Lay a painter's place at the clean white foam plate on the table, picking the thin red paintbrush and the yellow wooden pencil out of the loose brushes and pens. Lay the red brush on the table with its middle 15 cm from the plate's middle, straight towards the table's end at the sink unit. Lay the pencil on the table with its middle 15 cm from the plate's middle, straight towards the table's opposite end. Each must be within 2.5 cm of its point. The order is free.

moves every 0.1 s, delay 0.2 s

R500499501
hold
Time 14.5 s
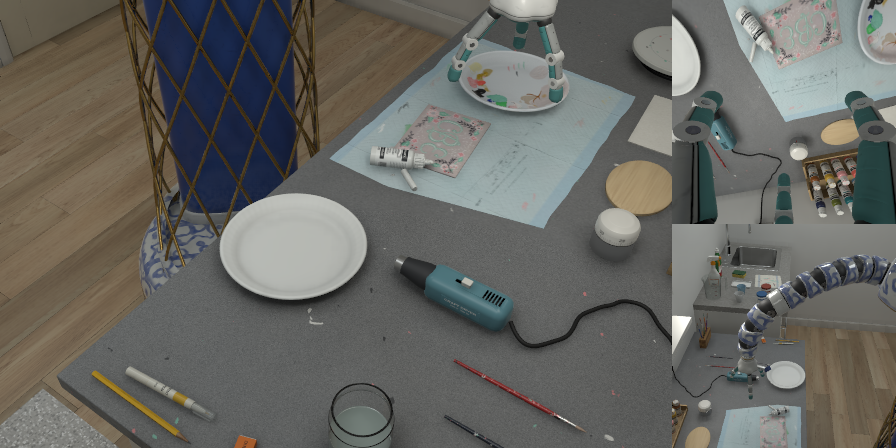C544 R564636470500600500599500517142t500418647i571541647m429541647e512525480

hold
hold
R499500501
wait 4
R499498500t500501500i499500500m501500500
R498495494500499500500t500512500i490494500m510494500
R496492485500497499500
R494487472499494499500t500511499i491495499m509495499
R491482462499491499500t500507499i491495499m509495499
R489477453499488499500t500506500i490495500m510495500
R488475447499485498500t500505500i490494500m510494500
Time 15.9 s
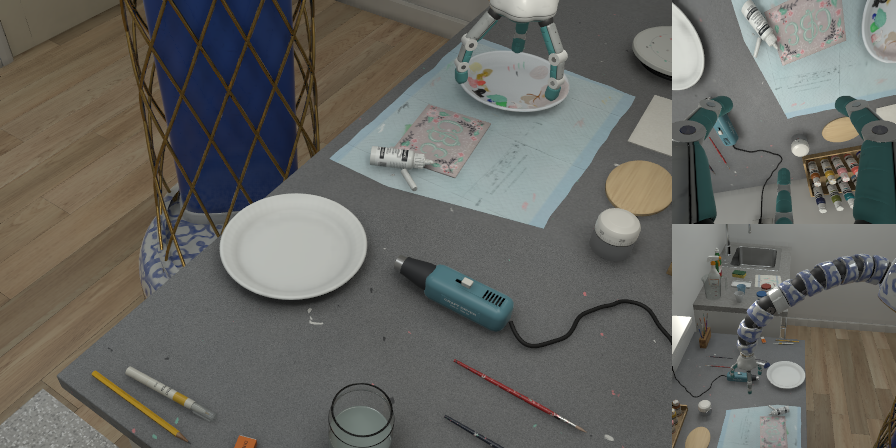C544 R563633466501600500598499520124t500430647i561535647m439535647e510524477

R488473444498484498500t500505500i489494500m511494500
R488473443498483498500t500507500i490494500m510494500
R487473444498483498500t500508500i490494500m510494500
R487474443498483498500t500509500i490494497m510494497
R488472443498484498500t500509500i490494493m510494493
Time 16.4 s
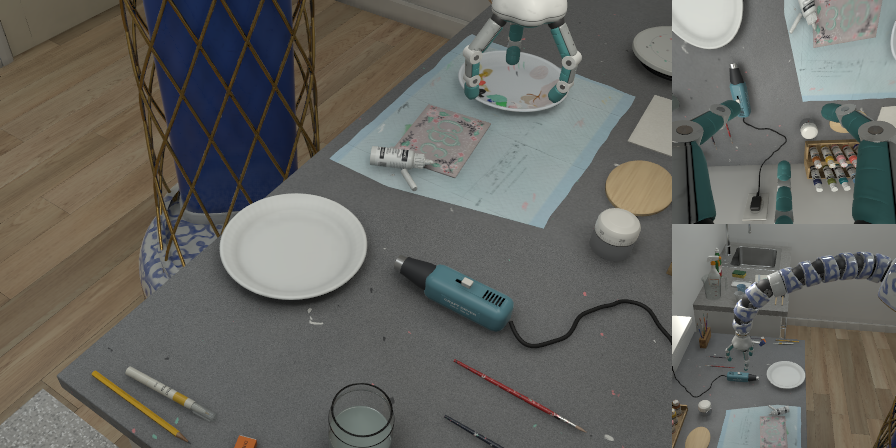C544 R559623443503600498591498541096t500439646i546527647m454527647e501520463

R487473443497484498500t500509500i490494490m510494490
R488473443497484498500t500508500i489494489m511494489
R488472444497483498500t500512494i490494492m510494492
R487473444497484499500t500512490i490494495m510494495
R488474445497484499500t500512488i492495498m508495498
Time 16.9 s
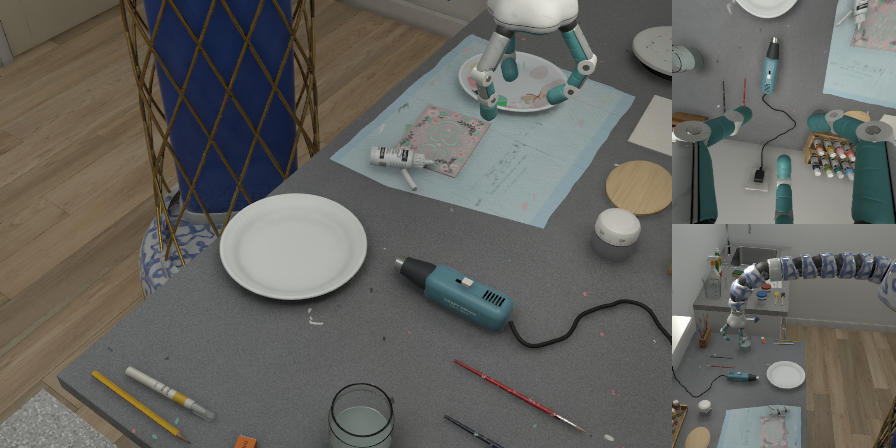C544 R554611417507600497578497563062t500453647i530518637m470518637e492519448

R489475447497485499500t500512491
R489477452497487499500t500509495i496498500m504498500
R492481462498491499500t500507498i496498500m504498500
R495485473498494499500t500505499
R497491486t500505500
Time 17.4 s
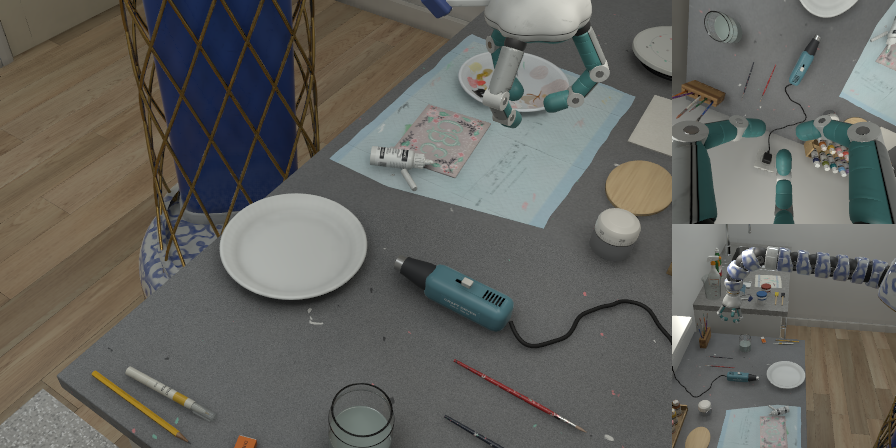C544 R549600393510599495561498579033t500471633i519511632m481511632e489519435

R498496494t500507500
Rt500504499i497498498m503498498
Rt500503500i500500501m500500501
Rt500502499i495497498m504497498
Rt500499501i501500501m499500501
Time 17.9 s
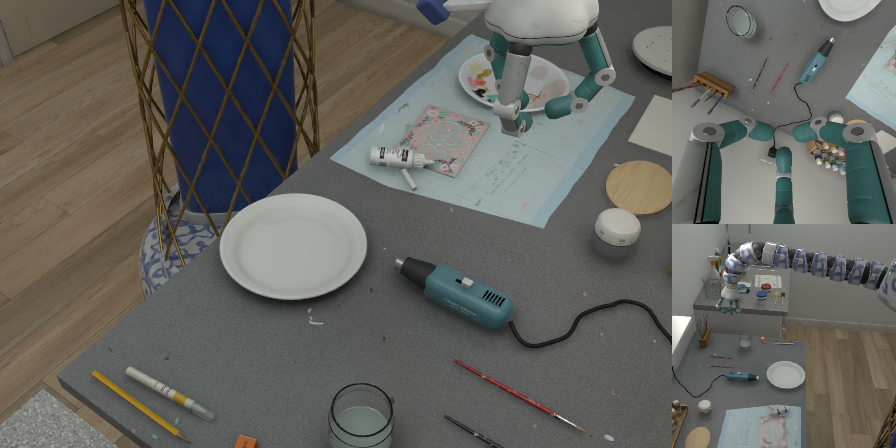C544 R547597385511599494557498582022t500480633i516509632m484509632e489517432

Rt500500501i501501500m499501500
R499498502
Rt500501500i502501501
hold
hold
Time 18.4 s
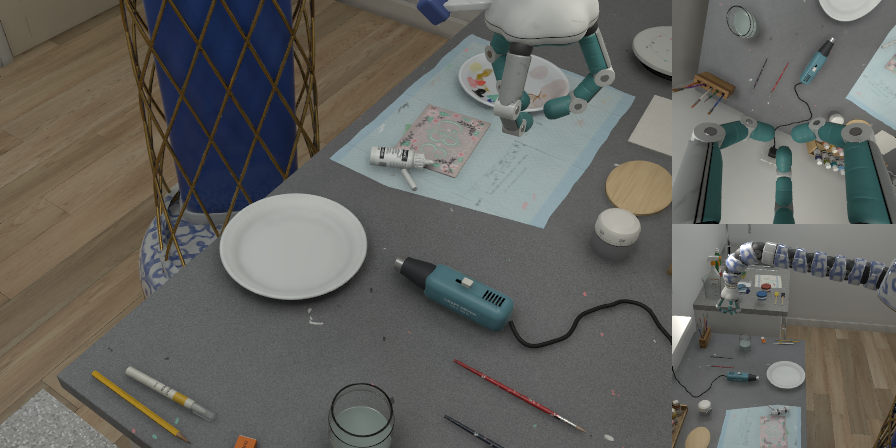C544 R547597385511599494557498582021t500480633i516509632m484509632e489517432

hold
R501499502
hold
Re503523504
Re504532505
Re505532506
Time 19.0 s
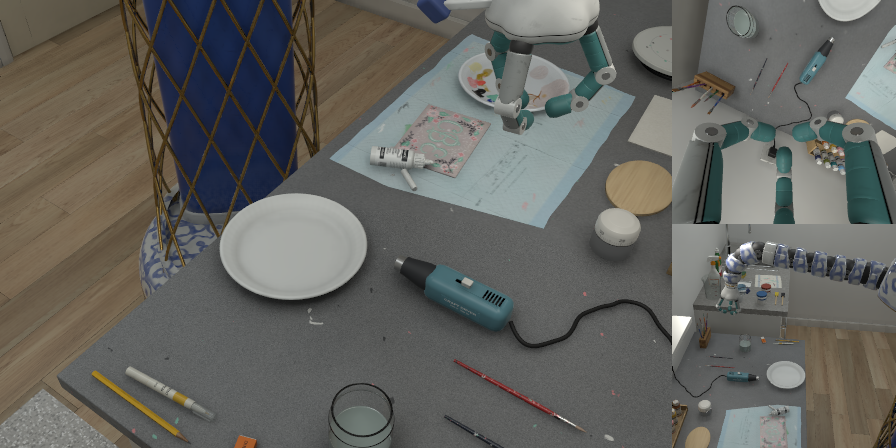C544 R547596386511599494557498582022t500481633i517509633m484510632e489517432

Re507523506
R499500501e507514503
Re507511504
Re506507503
Re507505503
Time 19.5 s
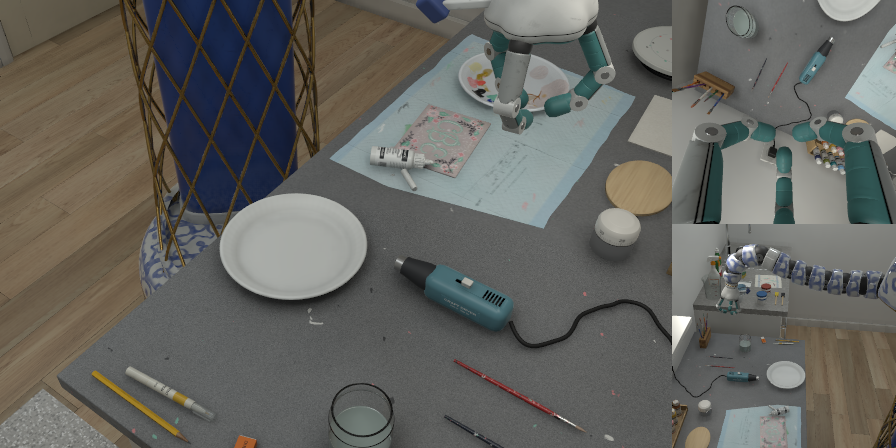C544 R547596386511599494557498582022t500481633i517509633m484510632e491528435

Re506504504
hold
hold
hold
hold
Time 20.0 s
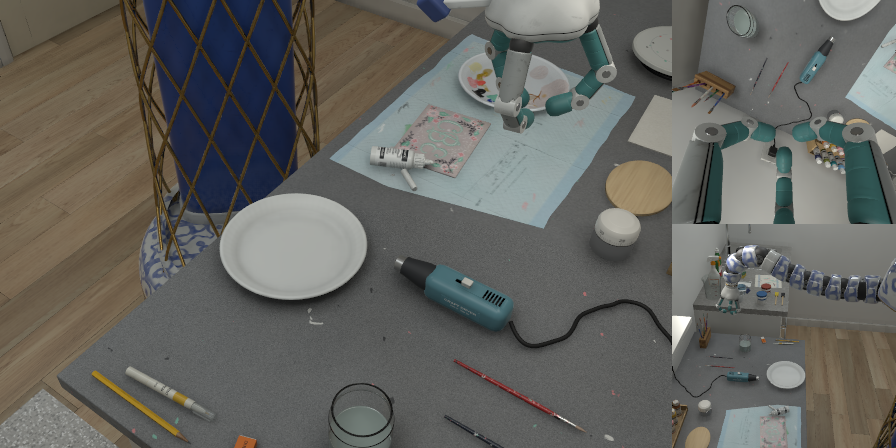C544 R547596385511599494557498582022t500481633i517509633m484510632e493532437

hold
R499500501
R499502501
R499506501e501506499
R500510502e502510500
R500515502e501515499
R500518502e501518499
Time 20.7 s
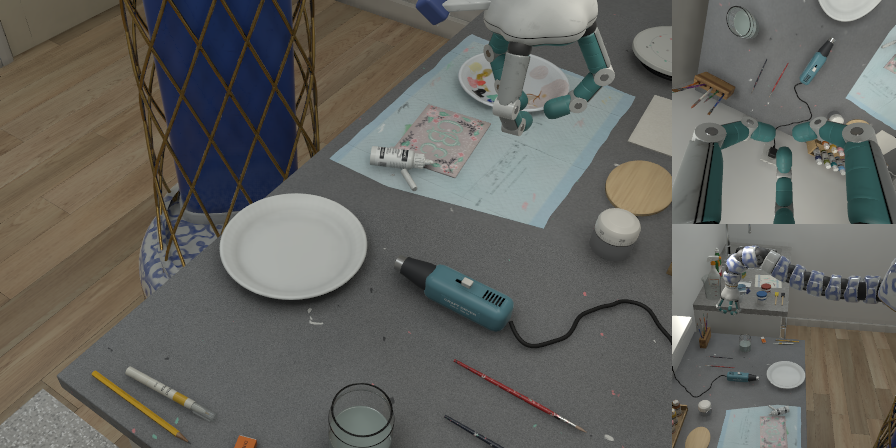C544 R547597385511599494557498582022t500481633i517509633m484510632e494533437

R500523501e501521499
R500527501e501524499
R500526501e501523499
R500522501e500521499
R500523501e500522499
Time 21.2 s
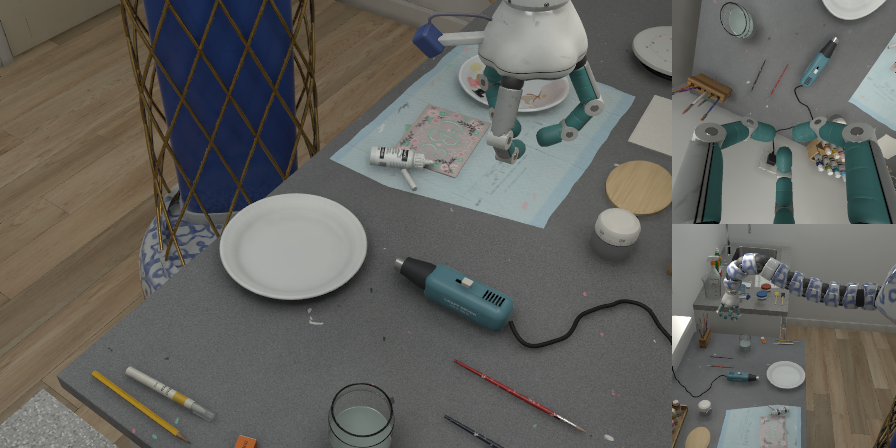C544 R547606386511599494557498582022t500481633i517509633m484510632e494541437

R500522501e500522499
R499525501e500524499
R500522501e500521499
R500521501e500520499
R500520501e500520499
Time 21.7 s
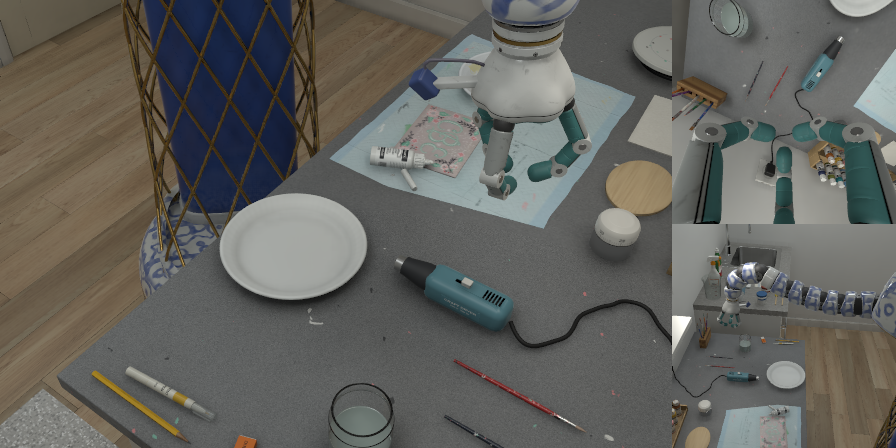C544 R547617386511599494557498582022t500481633i517509633m484510632e494552437

R500523501e500522499
R500524502e500523499
R499522501e500522498
R500521501e500521499
R500521501e501521499
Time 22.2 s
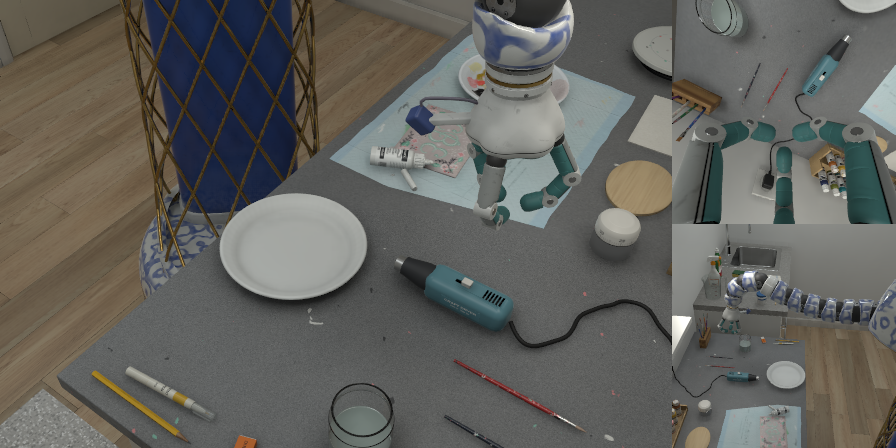C544 R547627386511599494557498582022t500481633i517509633m484510632e494562437

R500523502e500522499
R500521501e500521499
R499524501e500523498
R500522501e501521499
R500521501e501520499
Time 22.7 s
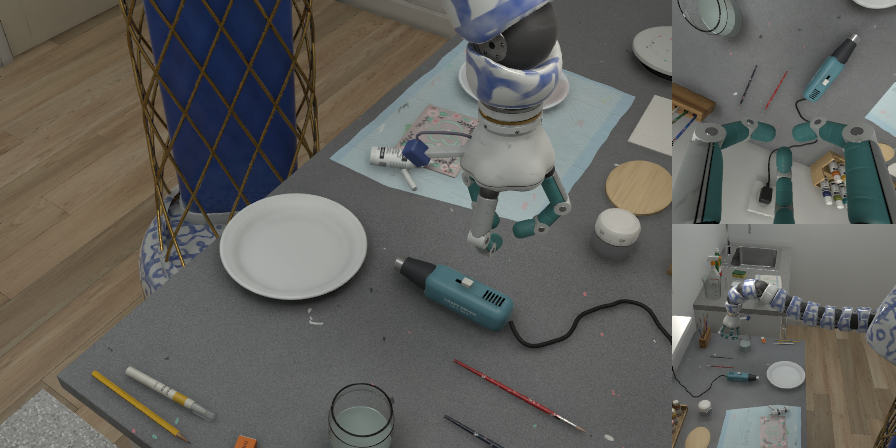C544 R547637386511599494557498582022t500481633i517509633m484510632e494572437

R500520501e501520498
R500521501e500521499
R499522501e499522498
R500522501e500521499
R500522501e500521499
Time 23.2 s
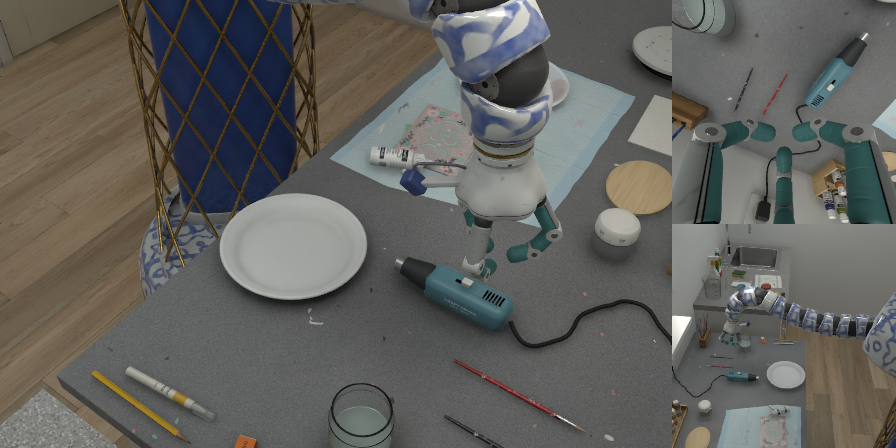C544 R547647386511599494557498582022t500481633i517509633m484510632e494582437

R500522501e501521499
R500521501e500521499
R500522501e500522499
R500523501e500523499
R500524501e500524499
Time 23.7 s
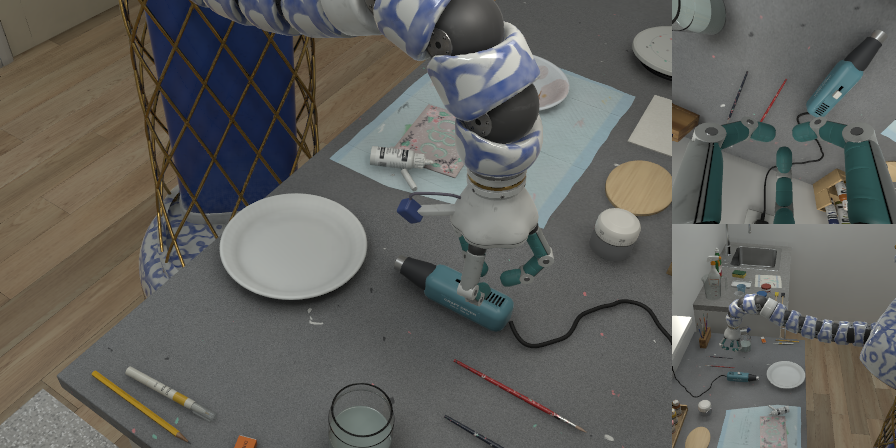C544 R547657386511599494557498582022t500481633i517509633m484510632e494592437

R500526501e501525499
R500524501e500523499
R500523501e500523499
R499523501e500524499
R499523501e500523499
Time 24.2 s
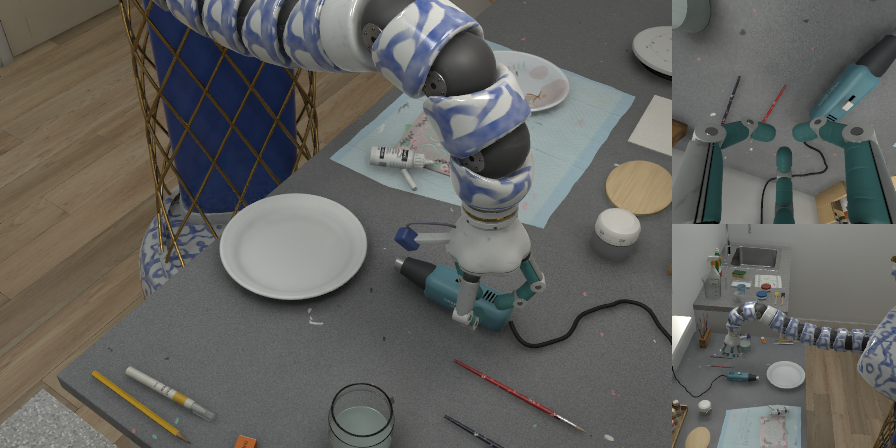C544 R547668386511599494557498582022t500481633i517509633m484510632e494603437

R500521501e501520499
R500518501e501518499
R500514501e500516498
R499509501e499512498
R499504500e500505498
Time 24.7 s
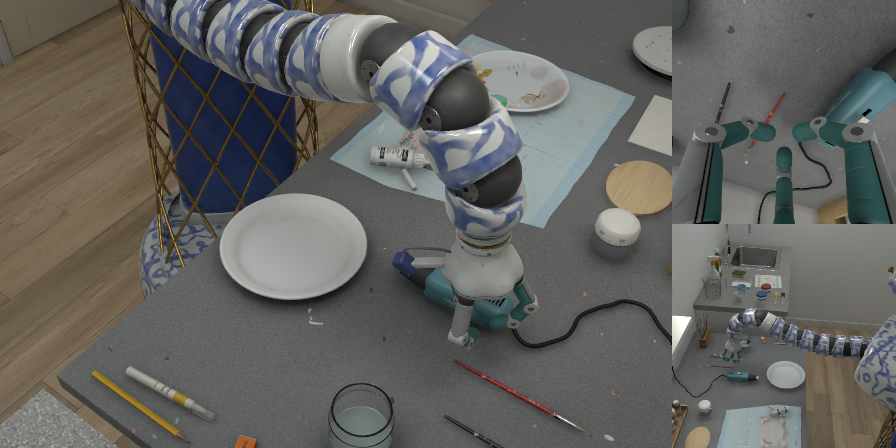C544 R547678386511599494557498582022t500481633i517509633m484510632e494613437

hold
hold
hold
R499506500
R498513499
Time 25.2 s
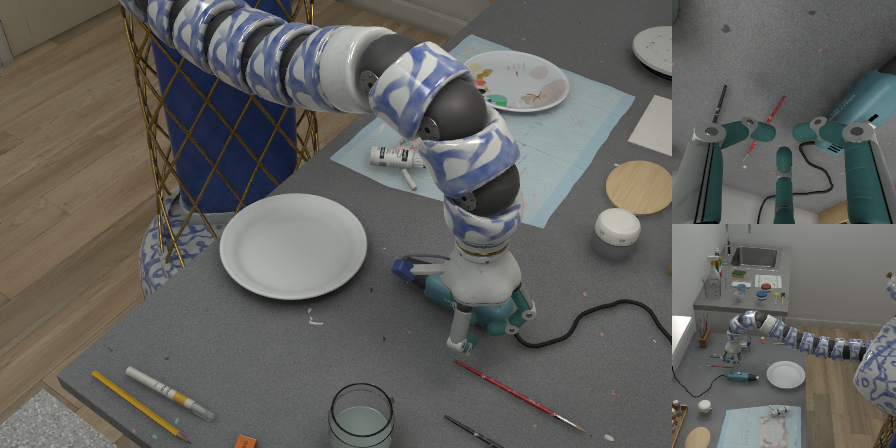C544 R547680386511599494557498582022t500481633i517509633m484510632e494616437

R497522497
R497528496500501500500
R498529496
R499526498
R498521500
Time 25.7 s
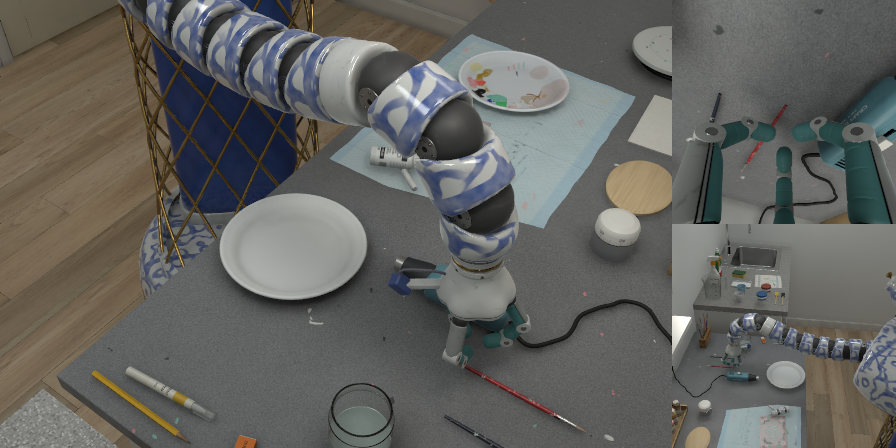C544 R546687385511599495557498582022t500481633i517509633m484510632e493619437

R499515501
hold
hold
hold
Rt500505500i497498501m504498500
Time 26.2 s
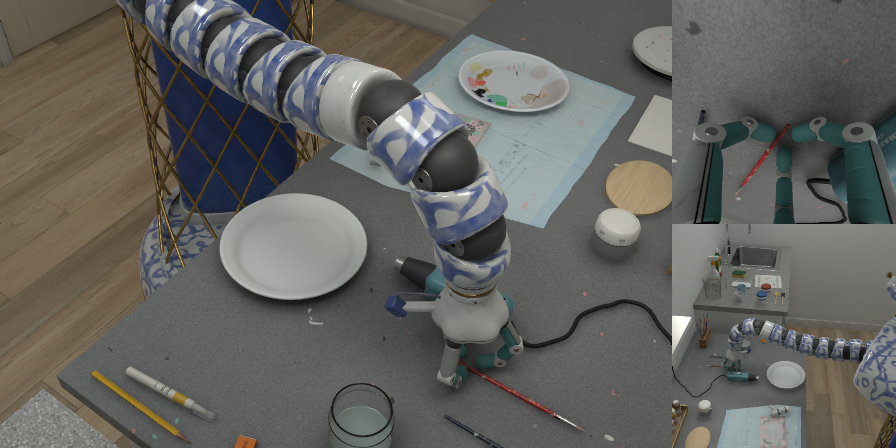C544 R546695384511599495557498582021t500481633i516509632m484510632e493622436

hold
Rt500505500m504497500
Rt500504500i497499501m504497500
Rt500504500i497499501m504497500
R500501500500500500500t500504500i497499501m504498500
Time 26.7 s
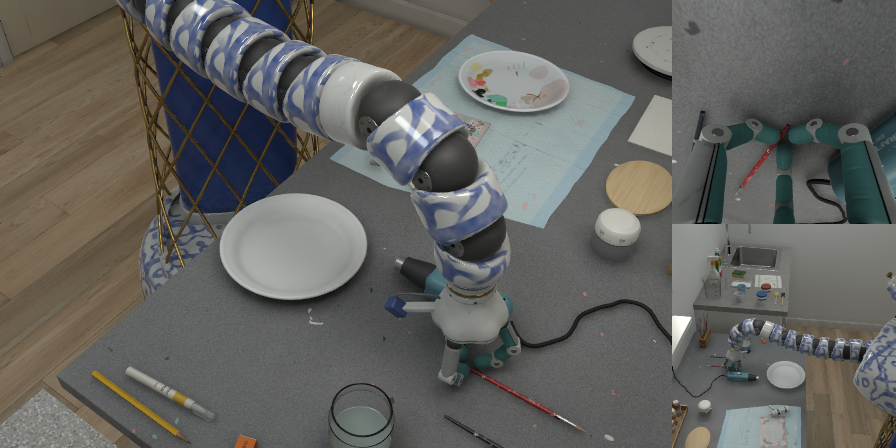C544 R546695384511599495557498582012t500487632i512507631m487507632e493622436

Rt500504500i497498501m504498500
Rt500499501m504497500
Ri497498501m504497499
Rt500498500i497497501m505496499
Ri497497500
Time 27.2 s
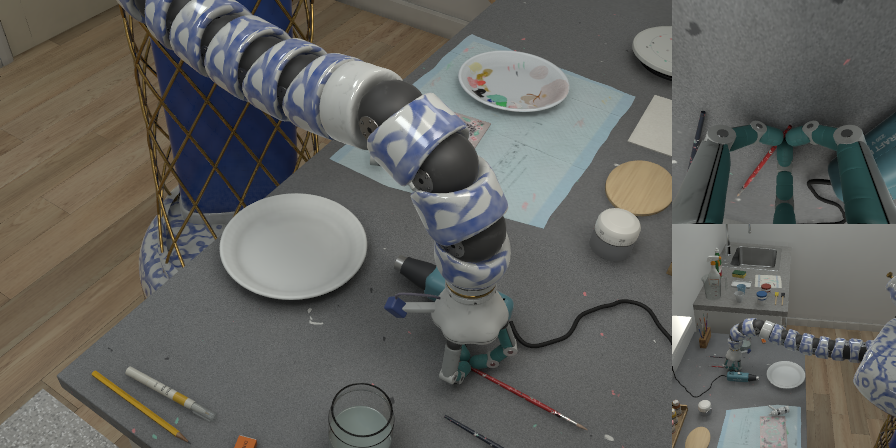C544 R546695384511599495557498582004t500490632i509506632m492506633e493622436

Ri497497500
R500501500t500501499i499499499m502499498
Rt500503499i497498498m504497497
hold
Rt500503499m504497497
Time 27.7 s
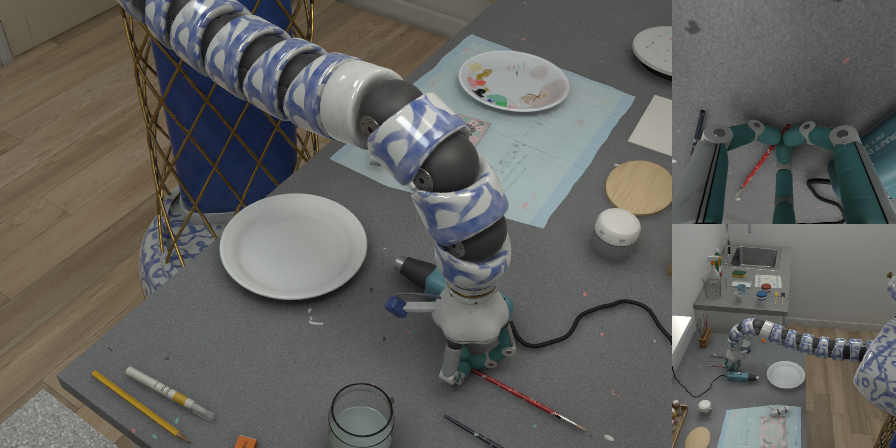C544 R546695384511599495557498582002t500488632i507504632m494504633e493622436

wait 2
R500500501
R500496501e501497501
R500491501e501492501
R500483501e500484500
R500476501e500477499
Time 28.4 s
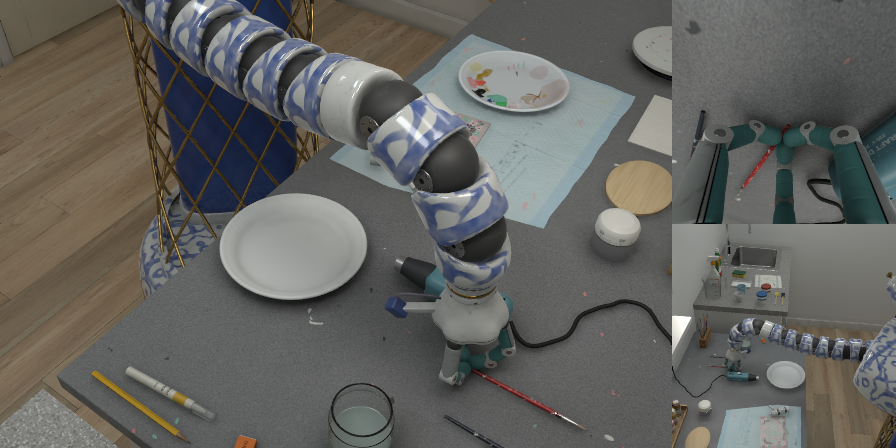C544 R546695384511599495557498582002t500488632i507504632m494504633e493622436

R500471500e500472499
R500468500e500471499
R500472501e500473499
R500473501e500473499
R500476501e500474499
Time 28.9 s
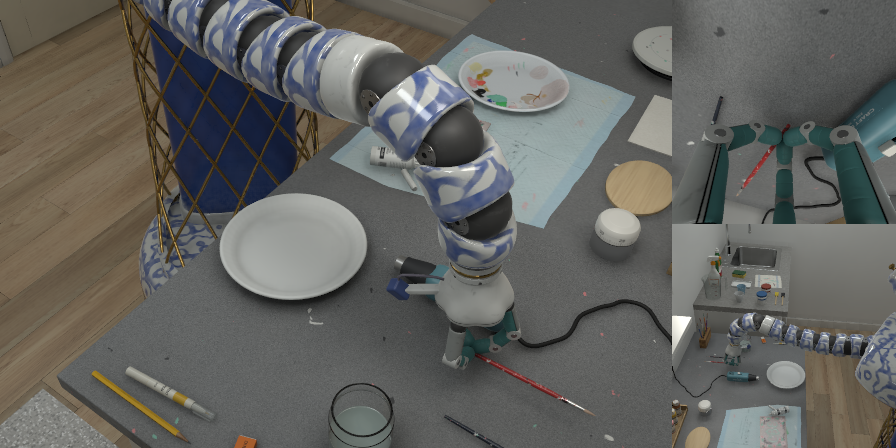C544 R546685384511599495557498582002t500488632i507504632m494504633e493613436

R500478501e500476499
R500479501e500477499
R499480501e500478499
R500477501e500475499
R500476501e500475499
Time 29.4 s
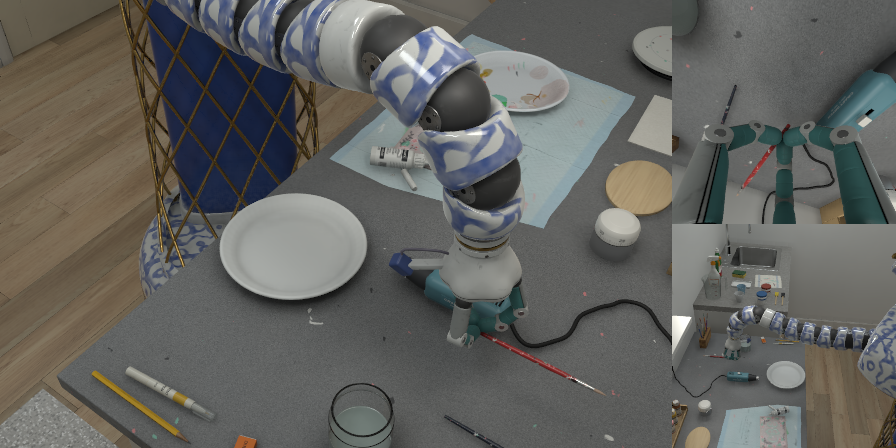C544 R546675384511599495557498582002t500488632i507504632m494504633e493603436

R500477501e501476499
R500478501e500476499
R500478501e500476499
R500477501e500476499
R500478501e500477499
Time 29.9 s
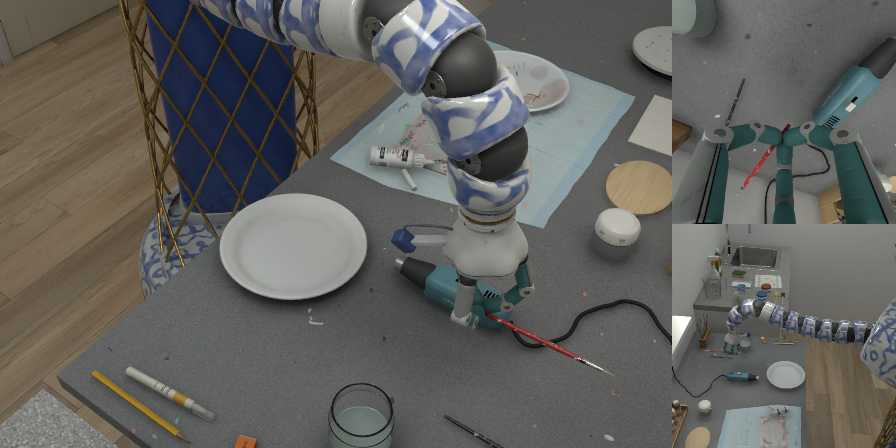C544 R546665384511599495557498582002t500488632i507504632m494504633e493593436

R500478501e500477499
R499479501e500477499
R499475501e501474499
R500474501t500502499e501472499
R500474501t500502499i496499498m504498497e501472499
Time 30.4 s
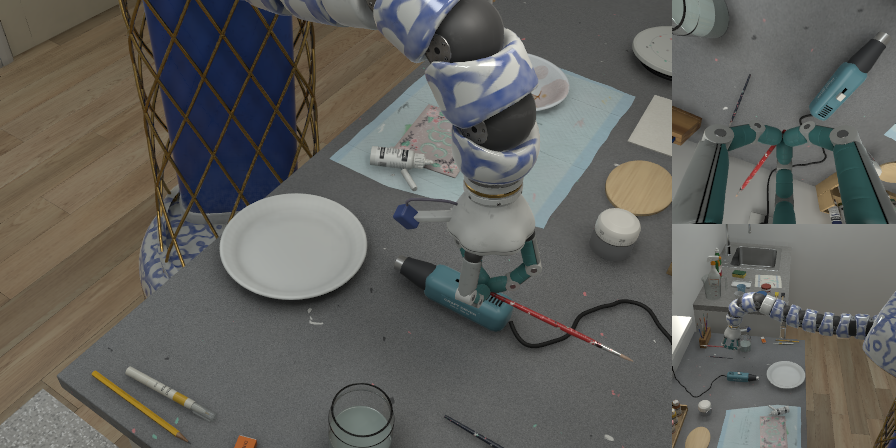C544 R546656384511599495557498582000t500489632i507503632m494503633e493584436

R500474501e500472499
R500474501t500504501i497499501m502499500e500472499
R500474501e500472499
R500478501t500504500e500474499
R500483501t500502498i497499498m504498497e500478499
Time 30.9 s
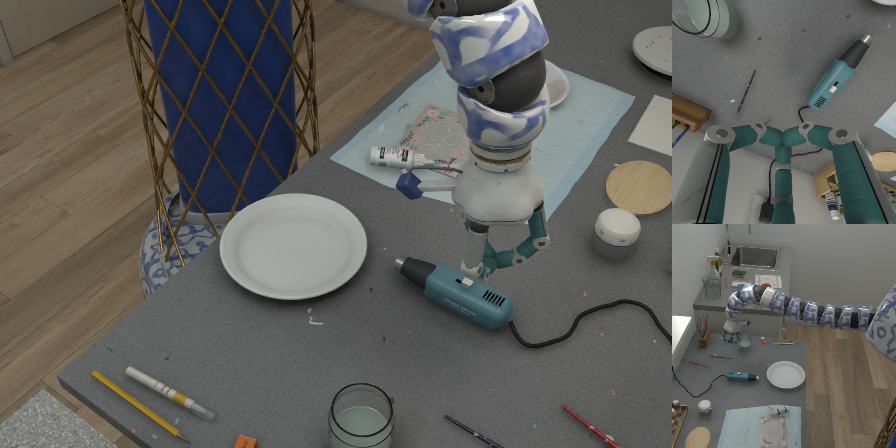C544 R546645384511599495557498582000t500491632i507503632m494503633e493573436

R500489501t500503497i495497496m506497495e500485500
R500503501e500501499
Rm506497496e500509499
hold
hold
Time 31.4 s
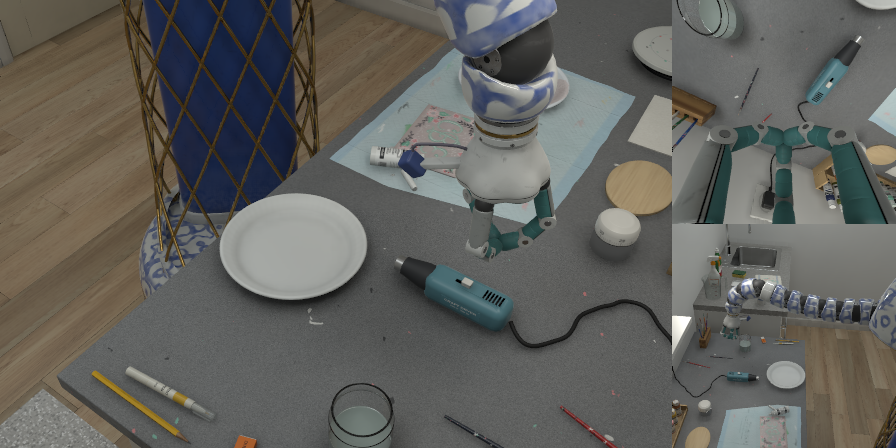C544 R546639384511599495557498582000t500492633i506503633m494503634e493566436

R500498501m505497496
Rt500500501i499499500m502499499
Rt500485511i513508511m487507510
Rt500456518i539522518m461522518
Rt500444514i554531514m446531514
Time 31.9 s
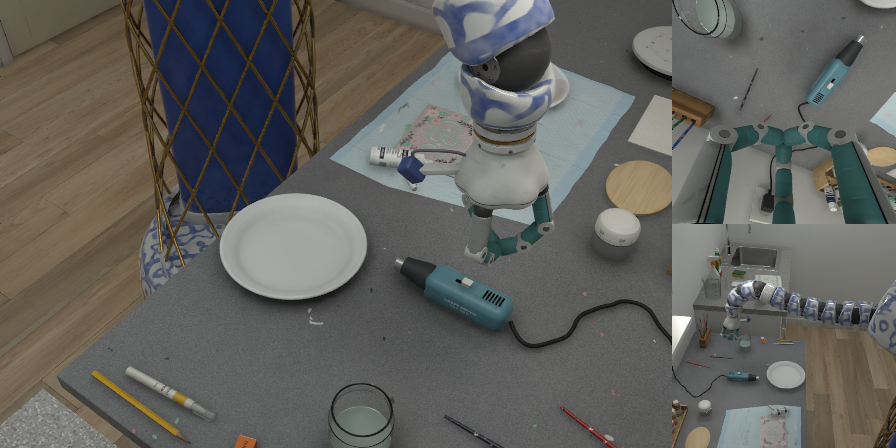C544 R546641384511599495557498582000t500491633i506503634m494503634e493568436

Rt500446504i553530503m447531503
Rt500464497i534520496
Rt500480496m483511495
hold
Rt500496498i502502499
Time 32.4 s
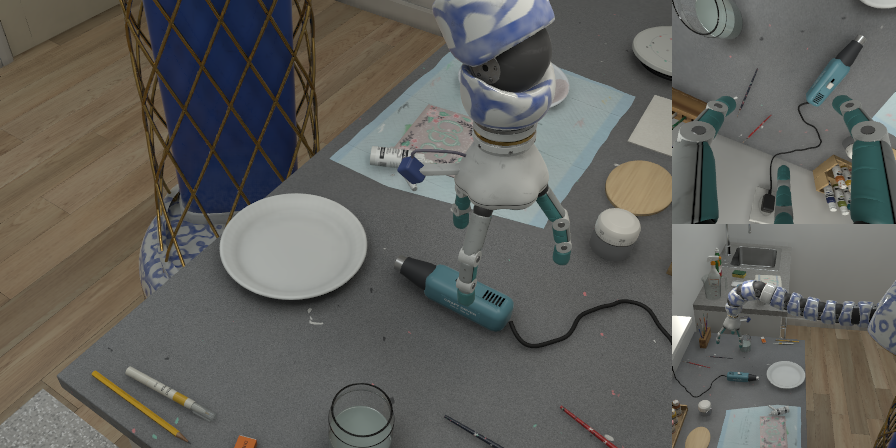C544 R546641384511599495557498582132t500426649i565537649m436537649e493568436

R502498499t500512499i491495499m509494499
R506498497499501499500m510494500
R510496494499502498500t500513499i491495499m509494499
R512496494498503497500t500508499i491495499m509495499
R512495492497505495500t500506500i490494500m510494500
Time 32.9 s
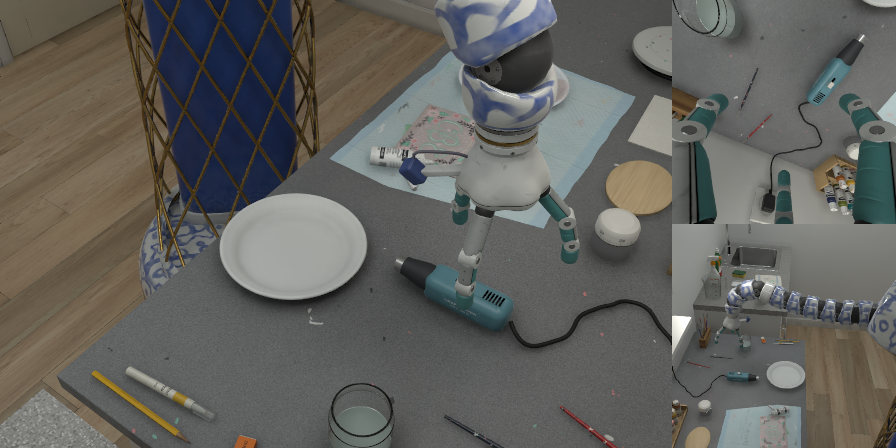C544 R547640383511599494558498582129t500427647i563536647m437536647e494566436

R511497493496506494500t500505500i490494500m511494500
R512497492495508492500t500505500i489494500m511494500
R512497493495508492500t500506500i490494500m511494500
R513495493495509491500t500507500i490494500m511494500
R512497493495509490500t500509500i489494500m511494500
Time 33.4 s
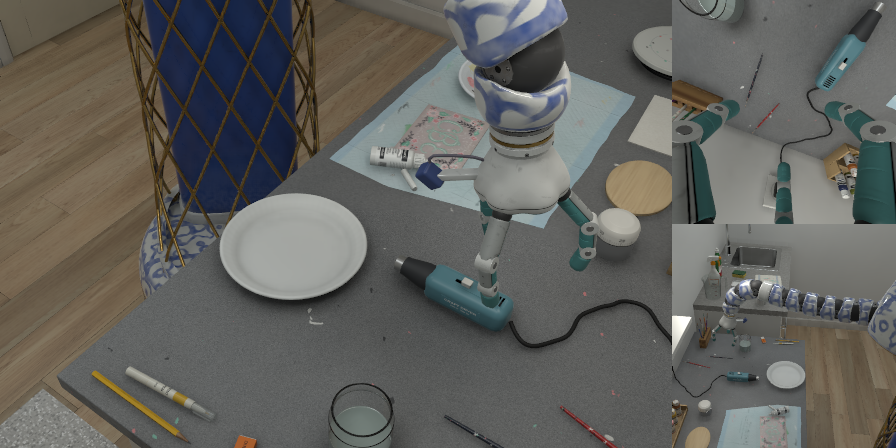C544 R552640380517598489563497577101t500438646i550529647m451528647e495565436

R512497493495509490500t500509500i490494500m510494500
R512497493495508490500t500509500i490494500m510494500
R513496493495508490500t500509500i490494500m510494500
R513498493496508489500t500512500i489494500m510494500
R513498493496509489500t500512500i489494500m510494500
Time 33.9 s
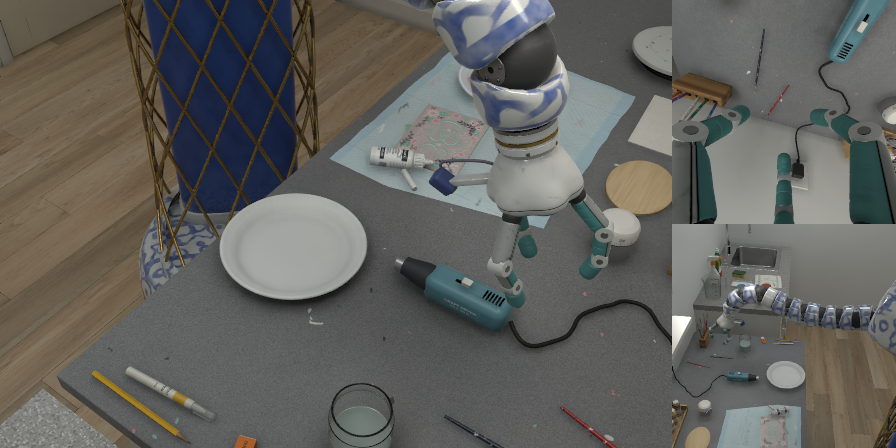C544 R558638375529594480573493568070t500450646i535520647m466520647e493575439

R512496492496509489500t500512500i489494500m510494500
R513495492496508489500t500512500i489494500m510494500
R512496492497508489500t500512500i490494500m510494500
R512498493497508489500t500511500i495497500m505497500
R511499493497508488500t500512500i496498500m504498500
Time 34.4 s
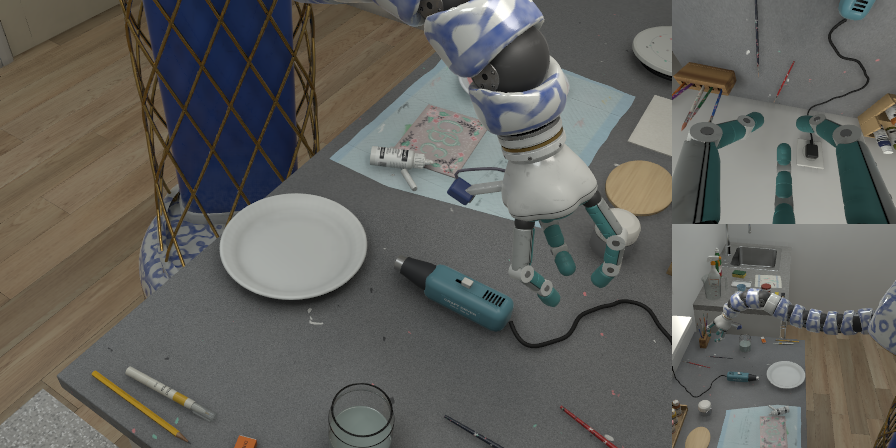C544 R564636371540587470579484559036t500467646i520512647m480511647e491583441

R512498492497507488500t500504500i498499499m502499499
R512497492497507489500t500507497i487493494m513493494
R513496492498506490500t500504500i499499500m501500500
R513496492498505491500t500507498i492495496m508495496
R512497492499503493500t500514494i485491490m515491490
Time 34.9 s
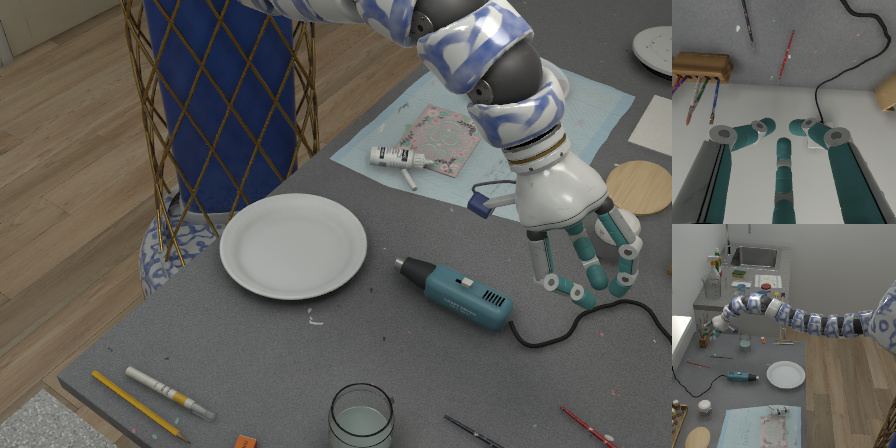C544 R570636367550578462582473551015t500481646i512507646m488507646e490589443

R512496492498502495500t500501500i501500500m499500500
R510496494t500497503i507505504m493505504
R507497498499501499500i507506504m493506504
hold
R500500501
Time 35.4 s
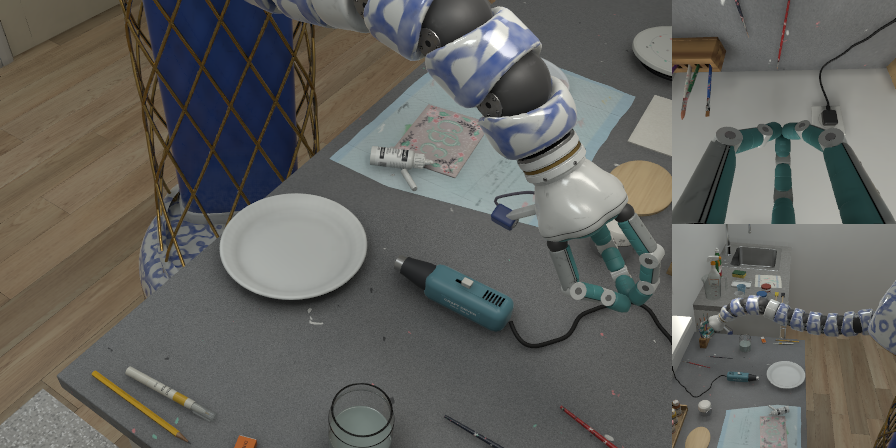C544 R576634363555572458581466547004t500487645i508504644m492504644e491587442

hold
hold
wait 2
R500502501
R500507501e500506499
R500515501e500514499
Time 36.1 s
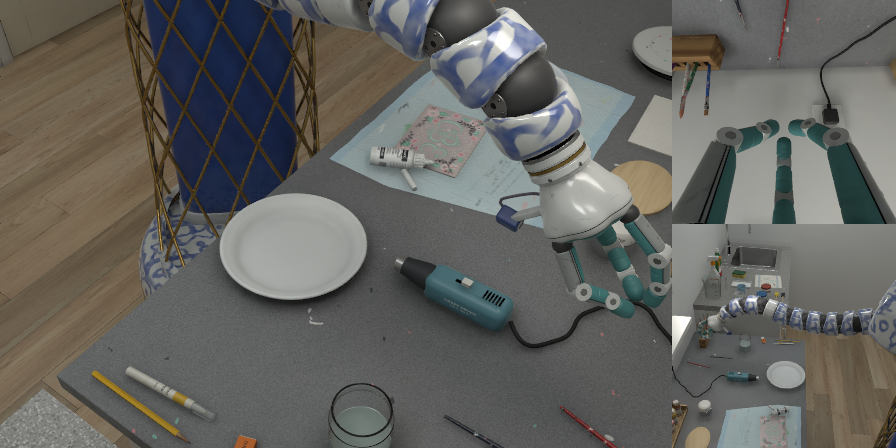C544 R576634363555572457581466547013t500485647i513507647m487507647e492587442

R500521501e500522499
R500527501e500526499
R500532501e500529500
R500532502e500529500
R500529502e500527500
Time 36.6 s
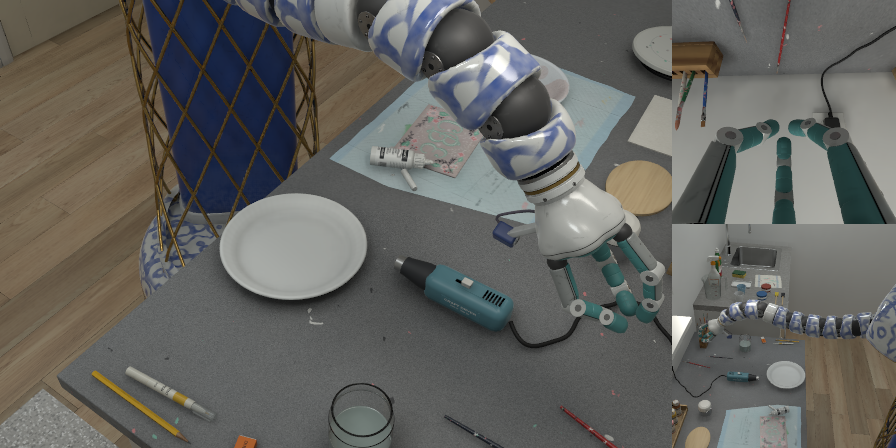C544 R576642363555572457581466547013t500485647i513507647m487507647e492593442

R499524501e500524499
R500522501e500522499
R500522501e500523499
R500524501e500524499
R500525501e500525499
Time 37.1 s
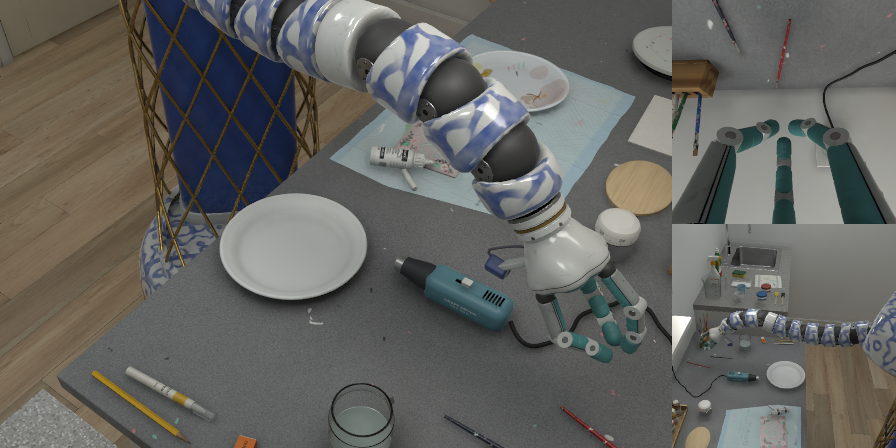C544 R576654363555572457581466547013t500485647i513507647m487507647e492605442

R500525501e500525499
R500525501e500525499
R500525501e500525499
R500525501e501525499
R500525501e501525499
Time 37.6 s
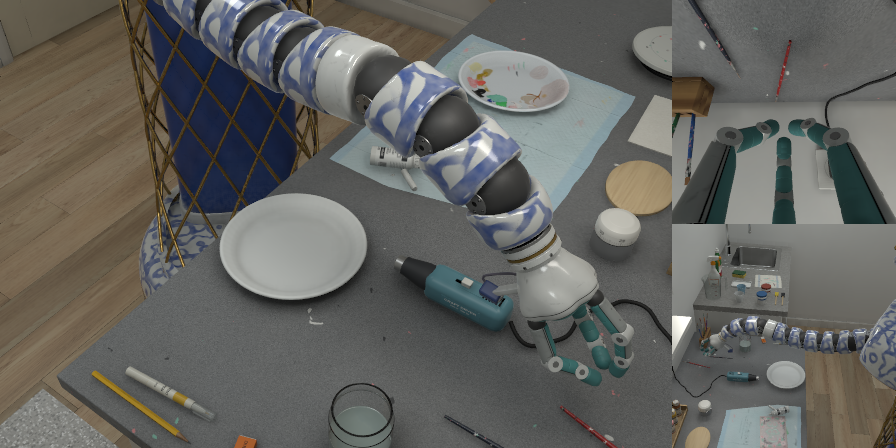C544 R576666363555572457581466547013t500485647i513507647m487507647e492617442

R500524501e501525499
R499521501e500524499
R499516501e500520499
Re500512499
R500503500
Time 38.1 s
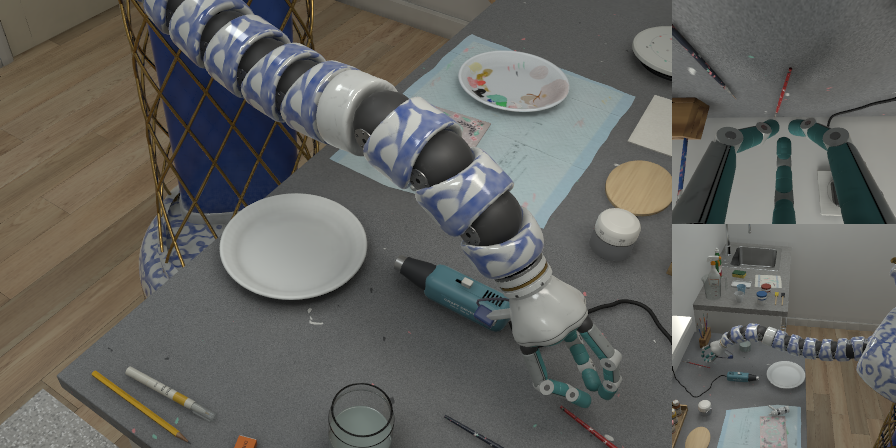C544 R576677363555572457581466547013t500485647i513507647m487507647e492628442

hold
hold
hold
R500500501
hold
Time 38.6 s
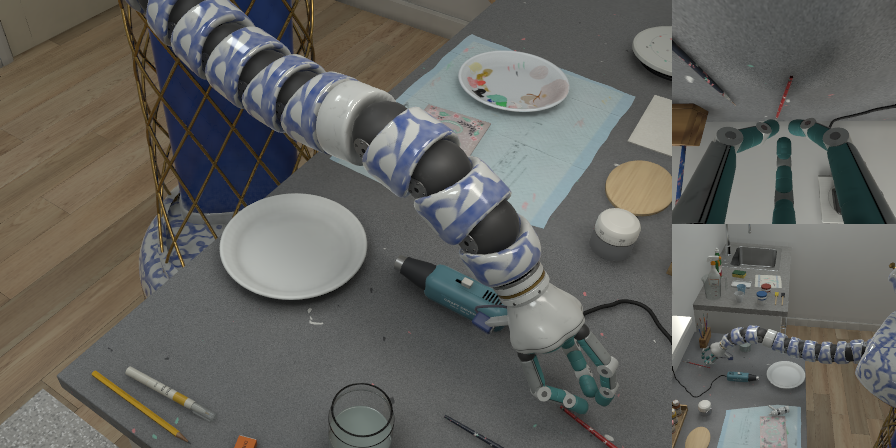C544 R576679363555572457581466547013t500485647i513507647m487507647e492631442

R501505502
R502512502
R502521502501500500500
R502526501
R502525501
R501520502
